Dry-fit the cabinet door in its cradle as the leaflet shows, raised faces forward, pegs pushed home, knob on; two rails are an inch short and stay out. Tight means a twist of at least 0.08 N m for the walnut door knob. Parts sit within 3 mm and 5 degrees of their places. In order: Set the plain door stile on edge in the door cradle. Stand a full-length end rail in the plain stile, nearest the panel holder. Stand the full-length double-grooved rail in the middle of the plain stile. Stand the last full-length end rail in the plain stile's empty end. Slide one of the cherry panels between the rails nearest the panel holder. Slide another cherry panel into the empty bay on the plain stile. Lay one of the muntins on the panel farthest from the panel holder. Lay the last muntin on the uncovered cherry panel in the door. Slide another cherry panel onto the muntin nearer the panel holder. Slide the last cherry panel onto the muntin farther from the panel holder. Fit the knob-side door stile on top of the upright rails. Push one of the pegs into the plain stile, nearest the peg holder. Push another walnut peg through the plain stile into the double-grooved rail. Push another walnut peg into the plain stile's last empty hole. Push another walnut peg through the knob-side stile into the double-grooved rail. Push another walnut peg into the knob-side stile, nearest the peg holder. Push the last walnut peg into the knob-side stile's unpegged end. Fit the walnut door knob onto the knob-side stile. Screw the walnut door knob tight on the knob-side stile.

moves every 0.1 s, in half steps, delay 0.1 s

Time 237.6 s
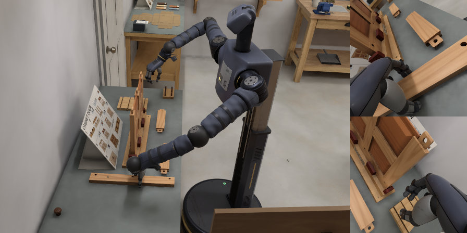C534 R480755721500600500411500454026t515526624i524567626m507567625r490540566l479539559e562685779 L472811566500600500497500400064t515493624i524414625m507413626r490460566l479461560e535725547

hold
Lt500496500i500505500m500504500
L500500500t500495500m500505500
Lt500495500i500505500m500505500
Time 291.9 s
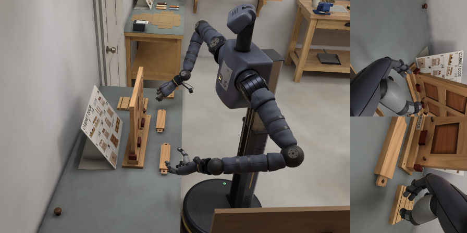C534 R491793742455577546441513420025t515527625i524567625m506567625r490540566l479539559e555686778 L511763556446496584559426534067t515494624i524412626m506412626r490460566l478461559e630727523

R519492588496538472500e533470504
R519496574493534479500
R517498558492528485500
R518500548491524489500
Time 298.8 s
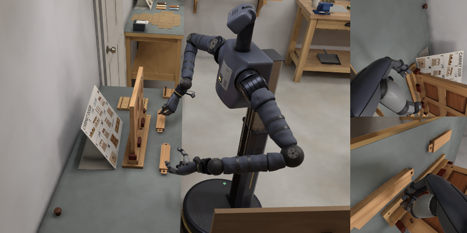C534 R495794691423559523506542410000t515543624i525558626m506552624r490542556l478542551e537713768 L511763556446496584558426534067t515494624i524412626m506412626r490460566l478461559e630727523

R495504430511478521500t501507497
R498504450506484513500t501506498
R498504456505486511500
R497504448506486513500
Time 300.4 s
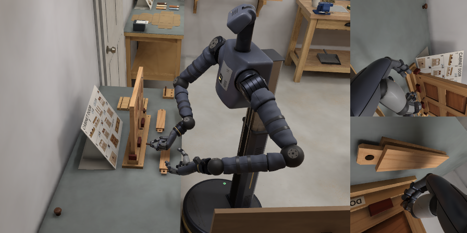C534 R482795614400504502502569427000t515544623i525558626m506551623r490543556l478542551e521753704 L511763556446496584558426534067t515494624i524412626m506412626r490460566l478461559e630727522

R474498437505502507500e497500428
R469498464502500504500
R474498485
R488500498500500500500t502507498i498494498
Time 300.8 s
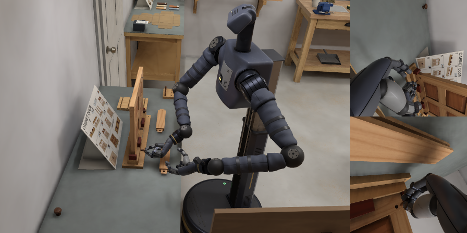C534 R476794604400500503498571429000t514544623i525558626m506551623r490543556l478542551e520753693 L511763556446496584558426534067t515494624i524412626m506412626r490460566l478461559e630727523

Rt501505498m500499500
hold
Ri498494498
R500498502499500494500
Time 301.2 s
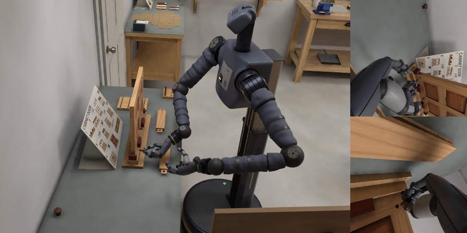C534 R476794604400500503498571429000t514543623i525558626m506551624r490543556l478542551e520753693 L511763556446496584559426534067t515494624i524412626m506412626r490460566l478461559e630727523

R499494504500498486500
R497492504500498482500
R495494505500498486500
R496496502501500492500
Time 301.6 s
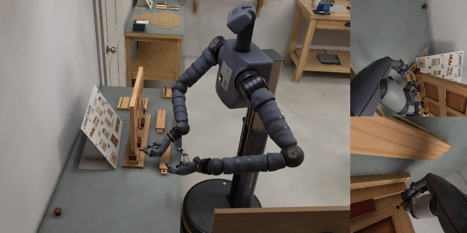C534 R475794605401511502506571430000t514543623i524558626m506551624r490543556l478542551e518751695 L511763556446496584558426534067t515494624i524412626m506412626r490460566l478461559e630727523

R500498500499500496500
hold
hold
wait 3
R494500501
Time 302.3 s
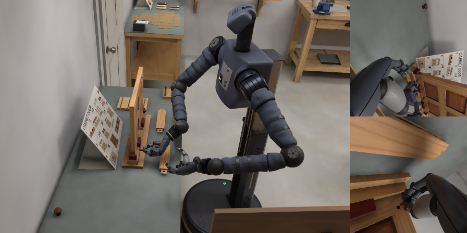C534 R475793605401512502508570429000t514543623i524558626m506551624r490543556l478542551e517751696 L511763556446496584558426534067t515494624i524412626m506412626r490460566l478461559e630727523

R488498502500500498500
R486498502
R488500502499498496500
R490500503
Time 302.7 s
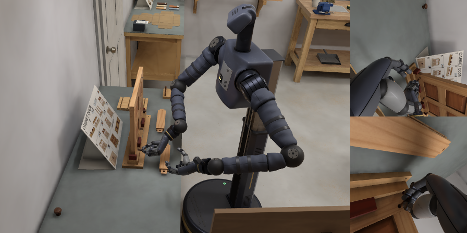C534 R473793605401514501509570429000t514543623i524558626m506551624r490543556l478542551e516750696 L511763556446496584558426534067t515494624i524412626m506412626r490460566l478461559e630727523

R490498501
R490498499
R492500499
R492500501
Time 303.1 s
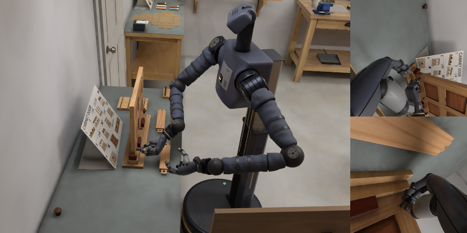C534 R471793605401515501510570429000t514543623i524558626m506551624r490543556l478542551e515749696 L511763556446496584558426534067t515494624i524412626m506412626r490460566l478461559e630727523

R492500501
R494500503
hold
R500500500
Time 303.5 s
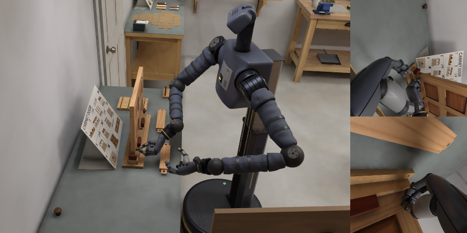C534 R470793605401515501510570429000t514543623i524558626m506551624r490543556l478542551e515749697 L511763556446496584558426534067t515494624i524412626m506412626r490460566l478461559e630727523

hold
hold
R496500501
R492500501
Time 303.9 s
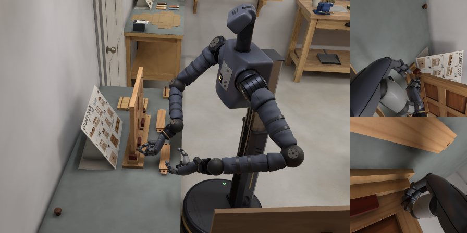C534 R470793605401515501510570429000t514543623i524558626m506551624r490543556l478542551e515749696 L511763556446496584558426534067t515494624i524412626m506412626r490460566l478461559e630727523

R490500501
R490500499
R490500499
R490500501
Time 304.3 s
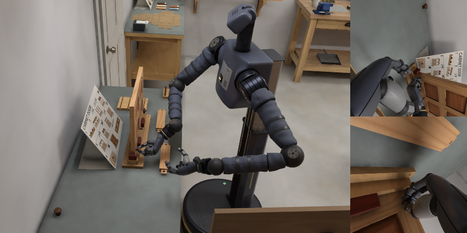C534 R467793605401515501510570429000t514543623i524558626m506551623r490543556l478542551e514748696 L511763556446496584558426534067t515494624i524412626m506412626r490460566l478461559e630727523

R490500501
R490500501
hold
R494500501t502507498
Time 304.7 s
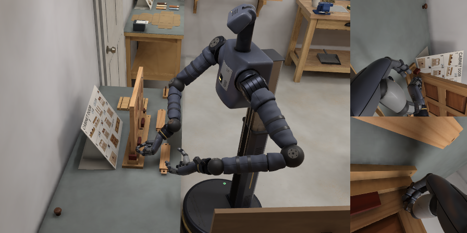C534 R466793605401515501510570429000t514543623i524558626m506550623r490543556l478542551e514748696 L511763556446496584559427534067t515494624i524412626m506412626r490460566l478461559e630727523

Rt502508497i498493498
Rt502509497m500499500
hold
R498500500
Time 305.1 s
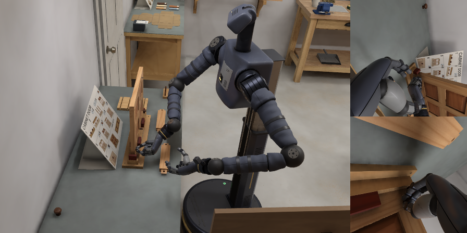C534 R466793605401515501510570429000t515544623i524558626m506550624r490543556l478542551e514748696 L511763556446496584559426534067t515494624i524412626m506412626r490460566l478461559e630727523

Rm500499499
hold
hold
R500500500
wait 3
Lt500499500m500501500
Rt502505498i499494498m500501501l500499501 Lt500490500i500508500m500509500
Rt501496500i499500499m500508502r500499502l500500503 Lt500488500i500511500m500512500
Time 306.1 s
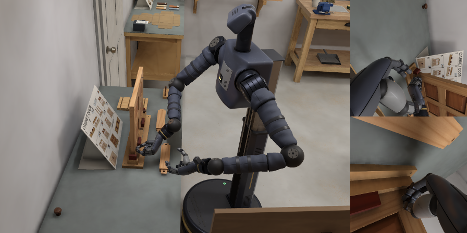C534 R466793605401515501510570429000t515544623i524558626m506551623r490543556l478542551e514748696 L511763556446496584558426534063t515492624i524414626m506414626r490460566l478461559e630727523

Rt501486500i500507499m500515502r500499505l501498506 Li500511500m500507500
Rt501484501i499508500m501515502r500498508l501498507 Lt500489499i499505500m500505499r500500499
Rt500486501i500508500m501513502r500498506 Lt500499500i500502500r500500501
Rt499492501i500504500m501504500r500499504l500499503 Lt500491499i499507499m500507499r500500499
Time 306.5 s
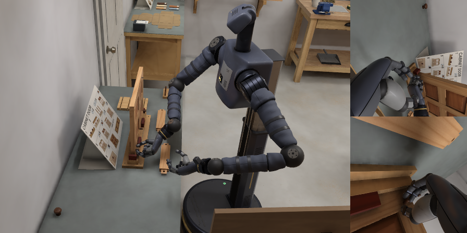C534 R466793605401515501510570429021t516530624i524566626m506566626r490541564l479540558e514748696 L511763556446496584558426534040t515479624i524424626m506424625r490460565l478461559e630727523

Rt499495501i500501500 Lt500503501i500501500m500501501r500500501
Rm500499500r500500502 Lm500499500
Rm500499500 L495484509496504502500
Rt499497501 L488458520491512509500t500502500
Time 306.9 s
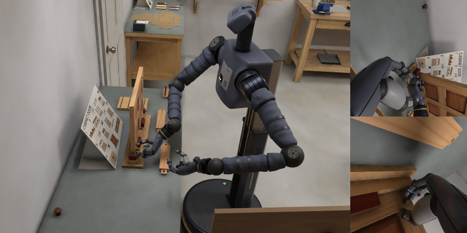C534 R466793605401515501510570429025t515528624i524567626m506567626r490540566l478539559e514748696 L511761556447497585559427534041t515481625i524425626m506425625r490460566l478461559e629726522

R508496503500502498500 L482434531486520516500
R529490506499504494500t499497500 L475416537480526519500
R538482515495510489500t500500499 L473408544476526519500
R530472527492518481500t500502500 L474412548472524518500
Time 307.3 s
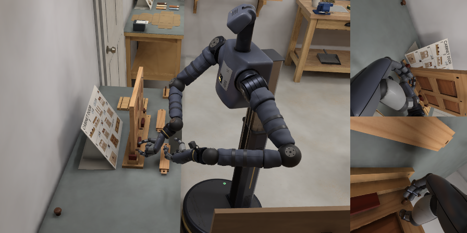C534 R471791607402519504510568428027t515525625i524567626m507567625r490540566l478539559e515749698 L506745565463504593574441532042t515482625i524425626m506424625r490460566l478461559e622720516

R525462537486526471500t500502500 L477428545472518516500
R524452547484534466500 L480446537475512511500
R525448557481538462500 L484456534477510509500
R526450565481540460500 L484458536475510509500
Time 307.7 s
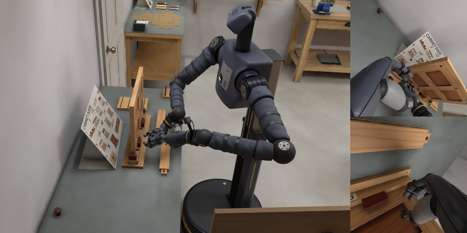C534 R477782618413544522508557418025t515527625i524567626m507567625r490540566l478539559e516749704 L502732573472520594583455534042t515482625i524425626m506424625r490460566l478461559e612710510

R523456570481538464500 L481456543469512510500
R517464572482536468500 L474450552461514509500
R513472569484534472500 L467450559455516508500
R507480558487528479500 L461450561453516508500
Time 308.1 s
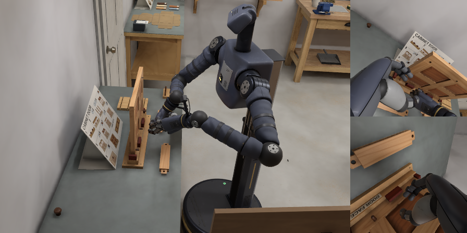C534 R482775633435568535498544410025t515527625i524567626m507567625r490540566l478539559e519750713 L497723584480545587589470535042t515482625i524425626m506424625r490460566l478461559e595718511

R504486550490522483500 L460452564450520506500
R506488548490520485500 L456454568450526504500
R507488554490522485500 L452456571450530502500
R505488574486528482500 L449460575452534502500
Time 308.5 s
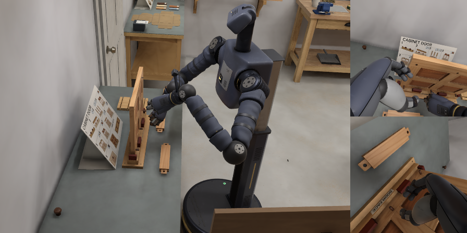C534 R484772645450578538488537408025t515527625i524567626m507567625r490540566l478539559e522750722 L488714598493573567595485526042t515482625i524425626m506424625r490460566l478461559e561718520

R506488594483534478500 L449466573456534504500
R507492604483536478500 L452476567464530503500
R506494608483536478500 L459486558472524504500
R506498610484536482500 L467492544480518504500
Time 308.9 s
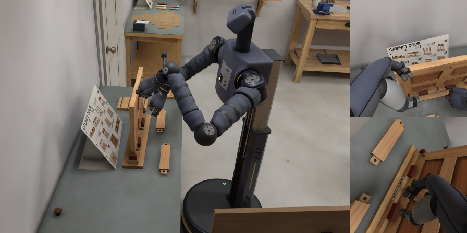C534 R486771667474589537469529409025t515527625i524567626m507567625r490540566l478539559e531746741 L477710612505590544599491507042t515482625i524425626m506424625r490460566l478461559e537708534

R504502610484536484500 L471498542482514504500
R504506610486536486500 L462506553480512504500
R506510610488536487500 L452514567477512507500
R506512612489538489500 L451526573477506509500
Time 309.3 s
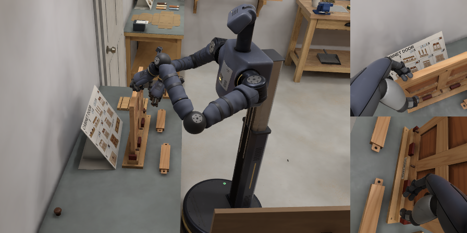C534 R488772691494595531448523418025t515527625i524567626m507567625r490540566l478539559e545733761 L469711622506596529600494497042t515482625i524425626m506424625r490460566l478461559e527703547

R508514610491540491500e560400575 L458530566481502510500
R508514596493536495500e550398560 L472522546487500510500
R508512582494532497500e558450531 L481514527493498507500
R510514581494534499500e583518504 L488508514497498504500
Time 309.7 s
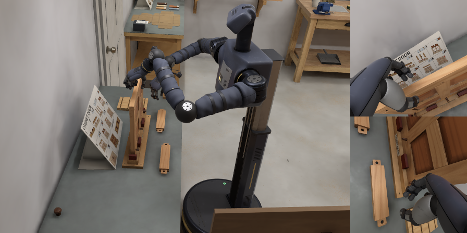C534 R489775712506597524428521434025t515527625i524567626m507567625r490540566l478539559e559715774 L461716633501598518600500497042t515482625i524425626m506424625r490460566l478461559e521701558

R512522591494538499500e597546490
R513522585496536501500e581536486 L500500502
R510518565498528502500
R509516551498524502500
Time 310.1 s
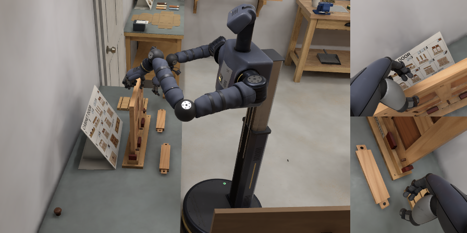C534 R491779730511598517413517453025t515527625i524567626m507567625r490540566l478539559e576723772 L460717634500599517600500497042t515482625i524425626m506424625r490460566l478461559e521701559

R509518551498524502500
R512524563497530504500
R515530583495538507500
R516538595493542509500
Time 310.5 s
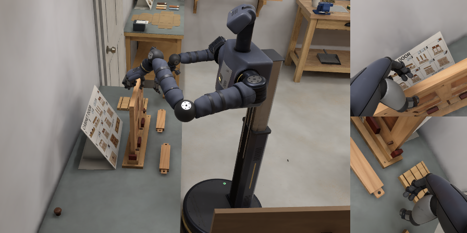C534 R494784744511599511404513474025t515527625i524567626m507567625r490540566l478539559e588728767 L460717634500599517600500497042t515482625i524425626m506424625r490460566l478461559e521701559

R517544599491544511500
R516542595494544513500 L500500500
R515540587496540513500
R511534569495532511500
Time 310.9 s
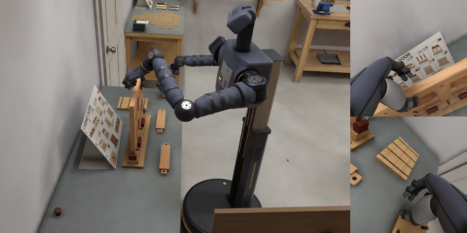C534 R497794764504600502400504506025t515527625i524567626m507567625r490540566l478539559e598735760 L460717634500599517600500497042t515482625i524425626m506424625r490460566l478461559e521701559

R509524551497524506500
R504514530499514504500
hold
hold
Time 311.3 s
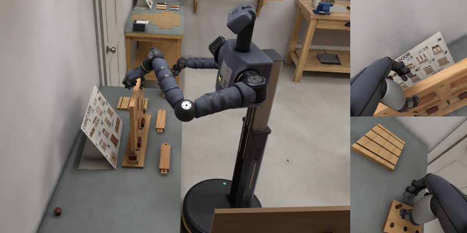C534 R497797772500600499402500518025t515527625i524567626m507567625r490540566l478539559e599737757 L460717634500599517600500497042t515482625i524425626m506424625r490460566l478461559e521701559

R500498500
hold
R502512500 L500512502
R504530498502500500500 L503534506
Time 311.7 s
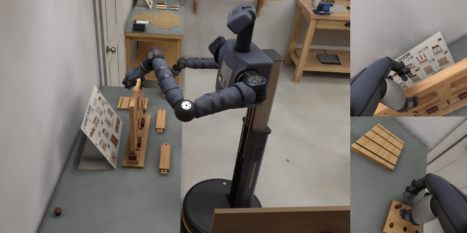C534 R498798772500600500402500518025t515527625i524567626m507567625r490540566l478539559e599737757 L460718634500599517600500497042t515482625i524425626m506424625r490460566l478461559e521701559

R504538498 L503542508
R504532498 L501536506
R502520500 L501522504
hold
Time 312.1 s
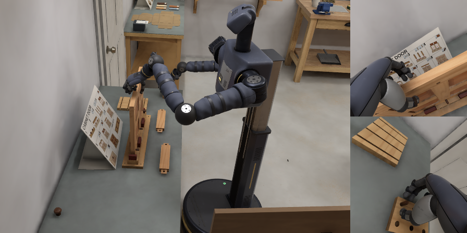C534 R498805772501600500402500518025t515527625i524567626m507567625r490540566l478539559e599740755 L461725635500599517600500497042t515482625i524425626m506424625r490460566l478461559e522706559

L502502500
hold
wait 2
Rt500506500i500494500m500495500 Lt500494500i500506500m500504501
hold
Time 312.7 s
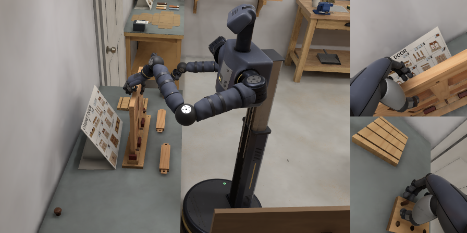C534 R498805772500600500402500518025t515527625i524566626m507566625r490540566l478539559e599740755 L461726635500599517600500497042t515482625i524425626m506424625r490460566l478461559e522706559

Ri500494500m500495500 Lt500494500i500506500m500505500
Rt500505500i500494500m500495500 Lt500495500i500506500m500506500
Rt500505500i500494500m500495500 Lt500495500i500506500m500506500
Rt500505500i500493500m500495500 Lt500495500i500506500m500505500
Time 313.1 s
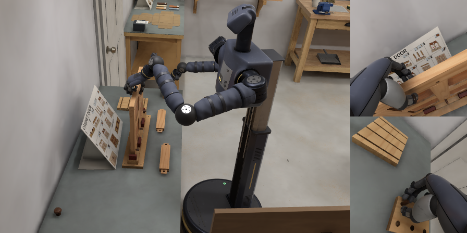C534 R498805772500600500402500518010t515534625i524558626m507560626r490540566l478539559e599740755 L461726635500599517600500497027t515474625i524434626m506431626r490460566l478461559e522706559

Rt500505500i500493500m500494500 Lt500495500m500506500
Rt500505500m500494500 Lt500495500i500500499m500506500
Rt500504499i499497499m500498499 Lt500500499m500506500
Rt501508497i498497498m499498498r500500498l501500499 L500500500t500496499i500504499m500502499
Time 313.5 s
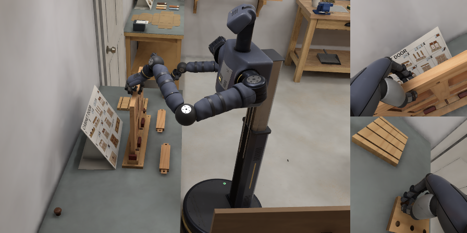C534 R498805772500600500402500518002t515537626i525553626m507555627r490540566l478539559e599740755 L461726635500599517600500497020t515471625i524436626m506437626r490460566l478461559e522706559

Rt501513495i498496498m499496497r500500497l501500497 Lt500491497i499507499m500503497r500500498l501500499
Rt502512495i499498498 Lt501486496i499508499m500504497r500500497l501500497
Rt502508497i500501499r500500497l501500497 Lt501486496
Ri501502500m500494497r500500497l501500498 Lt501487497m500505498r500500497l501500497
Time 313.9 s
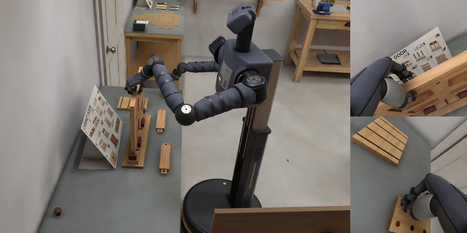C534 R498805772500600500402500518000t514540624i522547625m506557626r490540563l479539557e599740755 L461726635500599517600500497018t515470624i524438626m506437625r490460564l479461557e522706559

Ri501504500l500500498 Lt501488497i499507498r500500497
Ri501504500m500493496r500500497l500500498 Lr500500497l500499498
Lr500500497l500500498
R500496500t502507498i501503500r500501497l500501498
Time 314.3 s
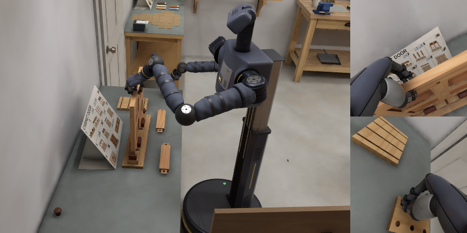C534 R498805772500600500402500518000t514540624i523548625m506556626r490540560l479539554e599740755 L461726635500598517600500497018t515470624i524438626m506437625r491460561l479460554e522706559

R500482500i501503500l500501498 Lr500499497l500499498
R500468498t502508498i500503500r500501498
R499460494500498500500m500492496r500501498l500501499
R496460486502496500500t501508497l500501499 Lr499499499l500499499
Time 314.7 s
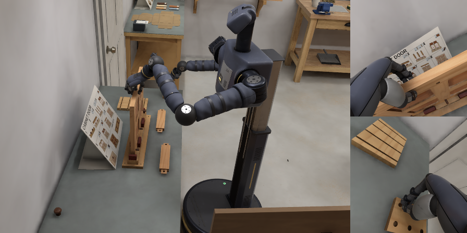C534 R498800771500600500402500517000t515540624i523548625m506557625r490541558l479540552e600738756 L461726635500599517600500497018t515470624i524438626m506437625r491459558l479459552e522706559

R492468465506490497500i501503500m500494497r499501499
R487474441508482497500i501503500r499501499l500501499
R480472420510474497500i501503500m499493497 Lr500499499
R478470406512470497500m499492496r500501499
